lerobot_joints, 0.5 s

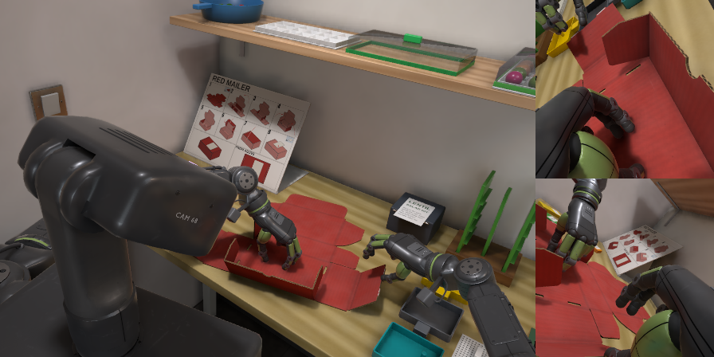R joints 62 55 -61 77 135 -45 -70, 586 -220 82, 29 48 -83, 40 72 56, 45, tips 13 16 125, 24 76 125, 6 76 125, -10 40 66, -21 39 60. L joints 85 18 -92 61 115 -59 -51, 569 13 18, 0 1 -100, -10 99 1, 37, tips 15 -21 124, 24 -72 126, 6 -74 126, -10 -40 66, -21 -39 60. Torso joints 412. Base. Camera -199 -249 715, 81 31 -50, 39 -92 6
{"right_j1.pos": 61.6, "right_j2.pos": 54.8, "right_j3.pos": -61.4, "right_j4.pos": 77.4, "right_j5.pos": 135.1, "right_j6.pos": -45.3, "right_j7.pos": -69.7, "right_grip.pos": 46, "right_thumb_x.pos": 12.9, "right_thumb_y.pos": 16.1, "right_thumb_z.pos": 124.6, "right_index_x.pos": 24.2, "right_index_y.pos": 75.7, "right_index_z.pos": 124.9, "right_middle_x.pos": 5.9, "right_middle_y.pos": 75.5, "right_middle_z.pos": 125.1, "right_ring_x.pos": -9.8, "right_ring_y.pos": 40.3, "right_ring_z.pos": 66.2, "right_little_x.pos": -21.5, "right_little_y.pos": 39.0, "right_little_z.pos": 59.6, "left_j1.pos": 85.0, "left_j2.pos": 18.4, "left_j3.pos": -92.3, "left_j4.pos": 60.5, "left_j5.pos": 115.4, "left_j6.pos": -58.5, "left_j7.pos": -51.1, "left_grip.pos": 38, "left_thumb_x.pos": 14.9, "left_thumb_y.pos": -20.8, "left_thumb_z.pos": 123.9, "left_index_x.pos": 23.6, "left_index_y.pos": -71.5, "left_index_z.pos": 125.6, "left_middle_x.pos": 6.1, "left_middle_y.pos": -73.8, "left_middle_z.pos": 125.5, "left_ring_x.pos": -9.6, "left_ring_y.pos": -40.2, "left_ring_z.pos": 66.1, "left_little_x.pos": -21.4, "left_little_y.pos": -38.9, "left_little_z.pos": 59.5, "t1.pos": 412.4, "forward.pos": 0.0, "left.pos": 0.0, "turn_left.pos": 0.0}

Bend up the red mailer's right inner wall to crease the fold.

{"right_j1.pos": 63.0, "right_j2.pos": 54.5, "right_j3.pos": -62.0, "right_j4.pos": 74.3, "right_j5.pos": 137.8, "right_j6.pos": -47.6, "right_j7.pos": -71.6, "right_grip.pos": 32, "right_thumb_x.pos": 22.7, "right_thumb_y.pos": 28.3, "right_thumb_z.pos": 123.6, "right_index_x.pos": 24.2, "right_index_y.pos": 75.5, "right_index_z.pos": 124.9, "right_middle_x.pos": 5.9, "right_middle_y.pos": 75.8, "right_middle_z.pos": 125.2, "right_ring_x.pos": -9.8, "right_ring_y.pos": 40.4, "right_ring_z.pos": 65.7, "right_little_x.pos": -21.7, "right_little_y.pos": 38.9, "right_little_z.pos": 59.3, "left_j1.pos": 84.1, "left_j2.pos": 17.3, "left_j3.pos": -93.7, "left_j4.pos": 59.6, "left_j5.pos": 114.2, "left_j6.pos": -58.3, "left_j7.pos": -50.8, "left_grip.pos": 48, "left_thumb_x.pos": 14.8, "left_thumb_y.pos": -20.7, "left_thumb_z.pos": 123.8, "left_index_x.pos": 24.7, "left_index_y.pos": -88.4, "left_index_z.pos": 126.7, "left_middle_x.pos": 6.2, "left_middle_y.pos": -73.9, "left_middle_z.pos": 126.6, "left_ring_x.pos": -9.7, "left_ring_y.pos": -40.2, "left_ring_z.pos": 66.1, "left_little_x.pos": -21.1, "left_little_y.pos": -39.6, "left_little_z.pos": 59.1, "t1.pos": 411.7, "forward.pos": 0.0, "left.pos": 0.2, "turn_left.pos": 0.1}
